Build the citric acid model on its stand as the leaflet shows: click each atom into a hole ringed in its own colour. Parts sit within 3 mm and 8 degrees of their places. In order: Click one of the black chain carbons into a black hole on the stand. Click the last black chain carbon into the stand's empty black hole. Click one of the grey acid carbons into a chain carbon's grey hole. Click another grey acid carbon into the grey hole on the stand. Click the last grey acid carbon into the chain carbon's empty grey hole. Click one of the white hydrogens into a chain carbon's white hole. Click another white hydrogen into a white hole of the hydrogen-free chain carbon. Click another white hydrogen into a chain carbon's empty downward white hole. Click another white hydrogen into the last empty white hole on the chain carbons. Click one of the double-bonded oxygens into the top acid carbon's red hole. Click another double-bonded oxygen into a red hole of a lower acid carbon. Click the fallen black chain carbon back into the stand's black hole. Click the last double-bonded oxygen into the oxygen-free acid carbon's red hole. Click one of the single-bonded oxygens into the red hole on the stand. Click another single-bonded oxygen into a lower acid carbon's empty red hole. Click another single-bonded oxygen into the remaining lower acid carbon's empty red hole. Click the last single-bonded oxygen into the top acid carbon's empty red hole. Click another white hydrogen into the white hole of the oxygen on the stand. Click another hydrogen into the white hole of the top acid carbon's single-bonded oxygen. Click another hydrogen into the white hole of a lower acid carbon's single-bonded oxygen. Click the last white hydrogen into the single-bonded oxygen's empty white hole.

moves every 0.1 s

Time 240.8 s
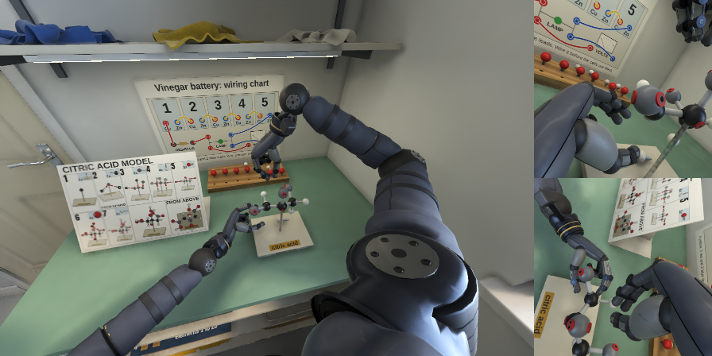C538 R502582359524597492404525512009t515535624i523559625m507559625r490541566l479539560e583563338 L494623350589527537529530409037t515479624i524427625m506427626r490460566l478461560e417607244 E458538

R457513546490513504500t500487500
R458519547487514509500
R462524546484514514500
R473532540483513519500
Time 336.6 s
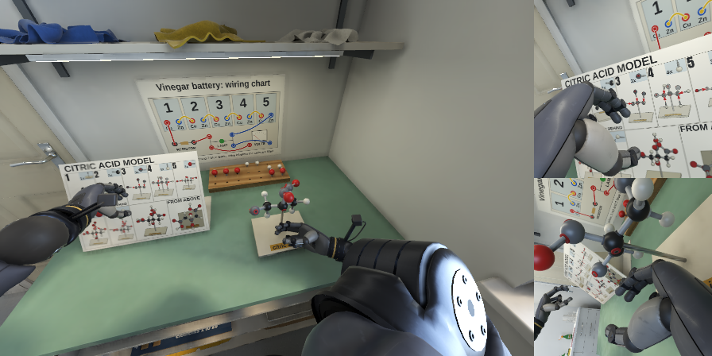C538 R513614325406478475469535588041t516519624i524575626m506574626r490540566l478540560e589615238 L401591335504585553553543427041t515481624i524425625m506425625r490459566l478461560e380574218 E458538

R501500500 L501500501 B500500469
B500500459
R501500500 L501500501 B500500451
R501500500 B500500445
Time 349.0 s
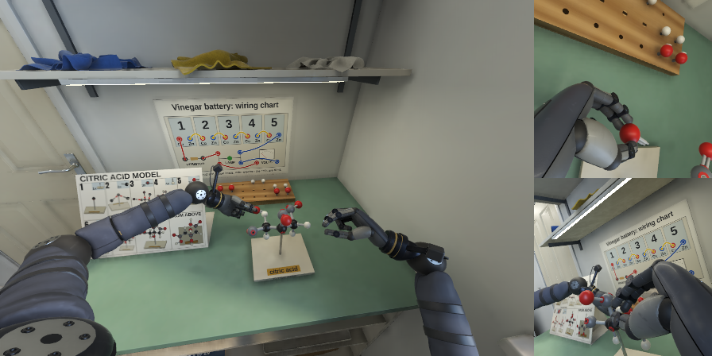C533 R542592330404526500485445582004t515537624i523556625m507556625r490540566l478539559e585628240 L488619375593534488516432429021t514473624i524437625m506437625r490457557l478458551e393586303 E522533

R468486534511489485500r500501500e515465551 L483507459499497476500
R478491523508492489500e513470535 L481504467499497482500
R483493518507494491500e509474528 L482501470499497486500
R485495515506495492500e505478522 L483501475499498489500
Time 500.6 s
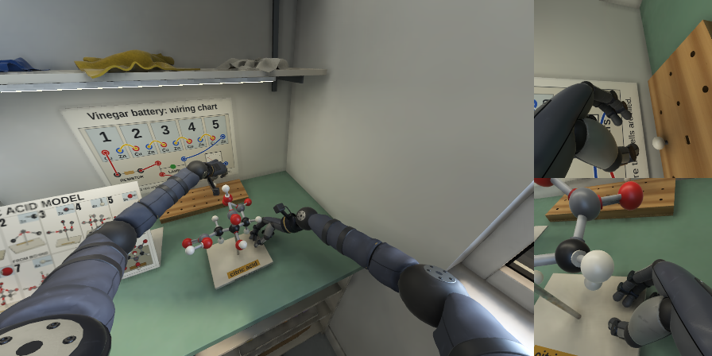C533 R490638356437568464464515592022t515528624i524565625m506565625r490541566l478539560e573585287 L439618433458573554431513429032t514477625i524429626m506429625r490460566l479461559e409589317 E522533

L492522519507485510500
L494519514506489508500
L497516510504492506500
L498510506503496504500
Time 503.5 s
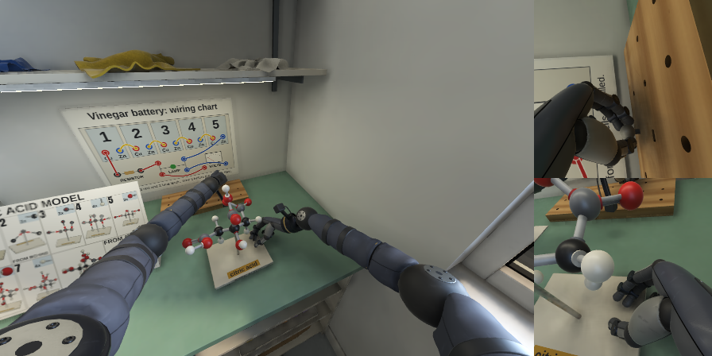C533 R490638356437568464464515592022t515528624i524565625m506565625r490541566l478539560e573585287 L432635441442563552441512420014t515468624i524439625m506438625r490460563l479461557e425596321 E522533

Lr500500497
Ll501499498
Lt501493498i499505499m500503499r500499498l500499498
hold
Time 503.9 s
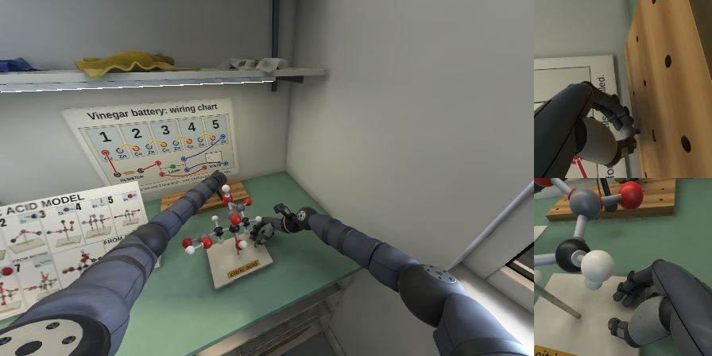C533 R490638356437568464464515592022t515528624i524565625m506565625r490541566l478539560e573585287 L432635441442563552441512420014t515468624i524439625m506438625r491460560l479460555e425596321 E522533

Lt501492498r499499498l500499498
L500504502r499499498
hold
Lr500499499
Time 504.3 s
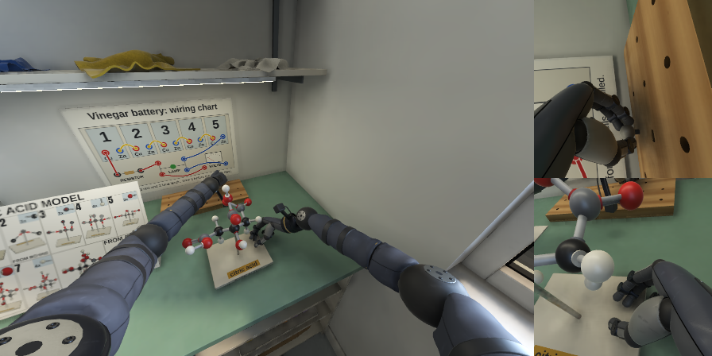C533 R490638356437568464464515592022t515528624i524565625m506565625r490541566l478539560e573585287 L432635441442563553441512420014t515468624i524439626m506438625r490459558l479459553e425596321 E522533

Rm496517506 Lr500499499l500500499
Lm500504499
hold
L499500503t501491498r500499499l500499499
L499492503
L500486503i499506498
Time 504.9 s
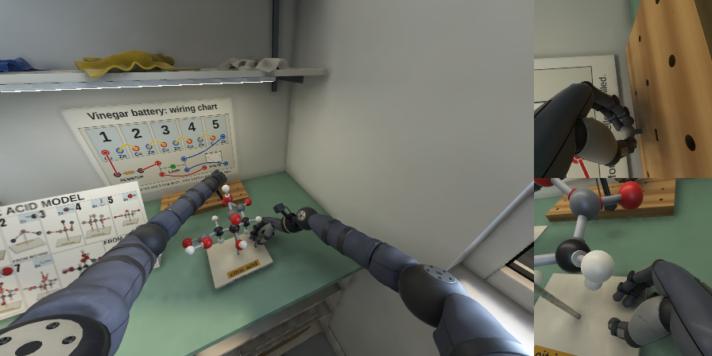C533 R490638356437568464464515592022t515528624i524565625m506565624r490541566l478539560e573585287 L432633441442563552441512420014t515467625i524439626m506438625r490457556l478458551e424596321 E522533

L500484502
Rm497517507 L500488502
L500496503499500500500
L500502503
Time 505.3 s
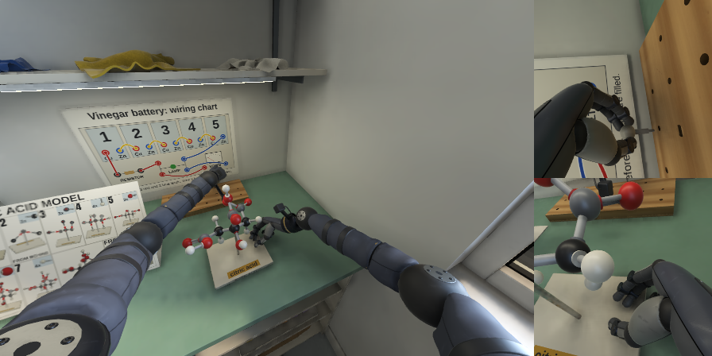C533 R490638356437568464464515592022t515528624i524565625m506565625r490541566l478539560e573585287 L432627441442563552441512420014t515468625i524439626m506438625r490457556l478458551e422594321 E522533

hold
Rm497518506
L500500501500502499500
L501493497499506496500
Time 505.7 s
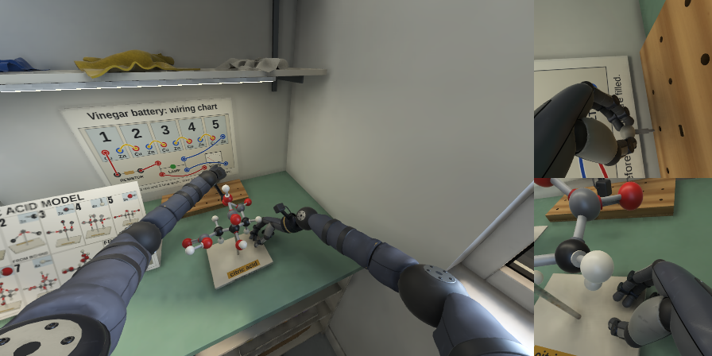C533 R490638356436568464464515592022t515528624i524565625m506565625r490541566l478539560e573585287 L433627440444564553439512422014t515468625i524439626m506438625r490457556l478458551e421594321 E522533

L505486489496510492500
L509481480493513489500
L513479471487514486500
Rm497519506 L517477465481514485500
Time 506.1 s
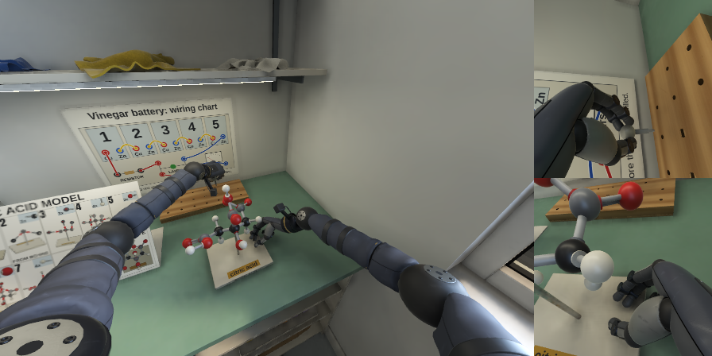C533 R490638356437568464464515592022t515528624i524565625m506565625r490541566l478539560e573585287 L438618429466578552428514432014t515468625i524439626m506438625r490457556l478458551e408588317 E522533

L521475462477512485500
L522476462474510485500
L521476463472509486500
L520476464471508488500
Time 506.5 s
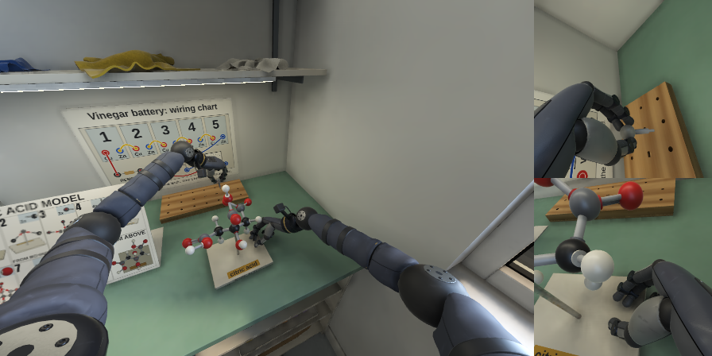C533 R490638356437568464464515592022t515528624i524565625m506565625r490541566l478539560e573585287 L448607411490597522420506440014t515468625i524439626m506438625r490457556l478458551e403581316 E522533

L520478465470506489500
L520479466470505490500
L519482469472505492500
L516486474474504495500
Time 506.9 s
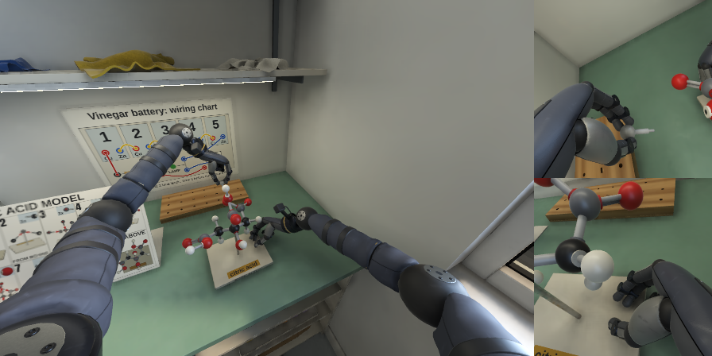C533 R490638356437568464464515592022t515528624i524565625m506565625r490541566l478539560e573585287 L457598394503598482416493446014t515468625i524439626m506438625r490457556l478458551e409576322 E522533

L513491480477503497500
L510496485482502498500
L507500488487502498500
L505504489493501499500
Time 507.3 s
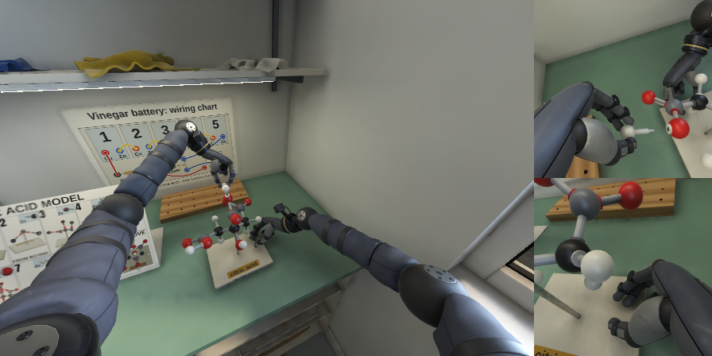C533 R490638356437568464464515592022t515528624i524565625m506565625r490541566l478539560e573585287 L461595386505592461414484451014t515468625i524439626m506438625r490457556l478458551e414574325 E522533

L503505492
L500504497499500500500
hold
hold
hold
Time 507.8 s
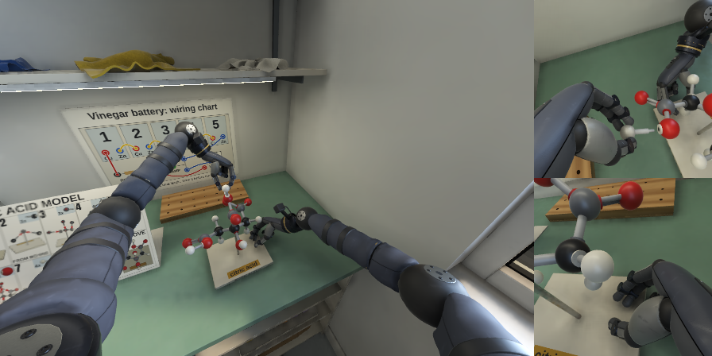C533 R490638356437568464464515592022t515528624i524565625m506565625r490541566l478539560e573585287 L461596383505591459414484452014t515468625i524439626m506438625r490457556l478458551e413576324 E522533

hold
L500502504
hold
L500502504
hold
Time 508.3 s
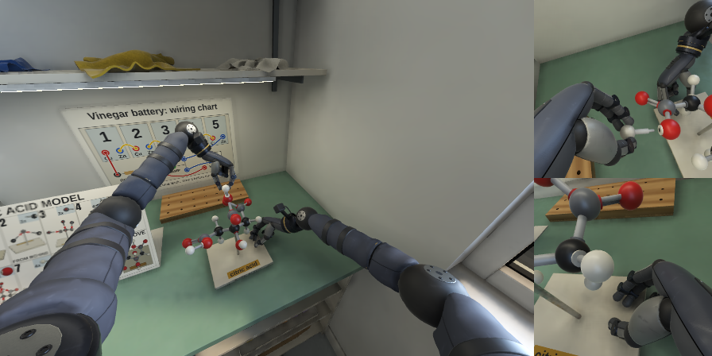C533 R490638356437568464464515592022t515528624i524565625m506565625r490541566l478539560e573585287 L461596383505591459414484452014t515468625i524439626m506438625r490457556l478458551e413575324 E522533

Rm496518506 L499502503
L499502503
hold
L500503501501499500500e493500496
L500503498503498501500e487500493
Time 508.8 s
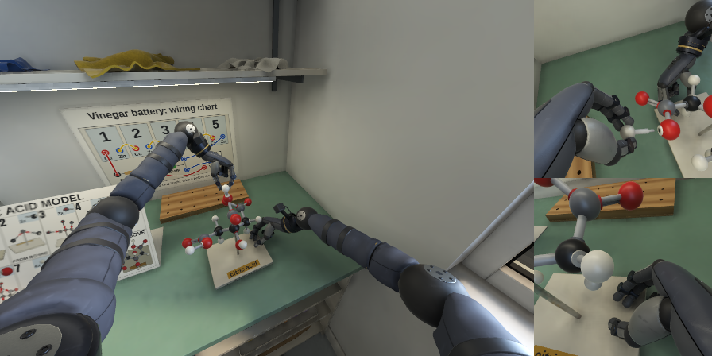C533 R490638356436568464464515592022t515528624i524565625m506565625r490541566l478539560e573585287 L461596382506592461414484451014t515468625i524439626m506438625r490457556l478458551e412575324 E522533

L500503498
L500503499
L501503499
L501503499
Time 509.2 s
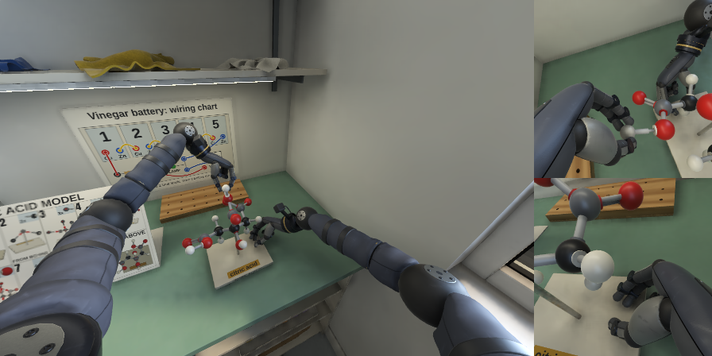C533 R490638356437568464464515592022t515528624i524565625m506565625r490541566l478539560e573585287 L462596380505592462415484450014t515468625i524439626m506438625r490457556l478458551e409576322 E522533

L501504499
L500504499
hold
L500502503
